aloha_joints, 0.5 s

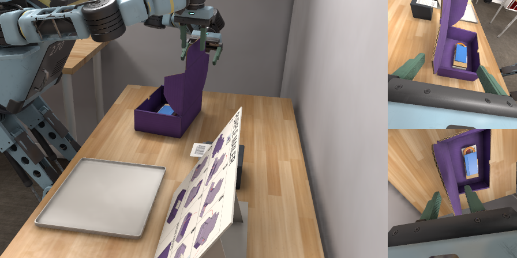R joints 128 16 -77 67 94 -105 -29, 594 -88 284, 1 6 -100, -99 14 -1, 50. L joints 98 37 -64 75 -55 73 -68, 584 104 181, -12 -86 -50, -99 13 1, 110. Torso joints 384. Base. Camera 815 -1403 656, -14 88 -45, 98 18 4
[1.712, 0.637, -1.109, 1.317, -0.956, 1.266, -1.188, 1.00, 2.236, 0.277, -1.339, 1.174, 1.642, -1.827, -0.504, 0.46, 0.384, 0.000, 0.000, 0.000]

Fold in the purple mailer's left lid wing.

[1.712, 0.637, -1.108, 1.316, -0.956, 1.267, -1.189, 1.00, 2.234, 0.276, -1.337, 1.171, 1.644, -1.826, -0.505, 0.46, 0.384, 0.000, 0.000, 0.000]
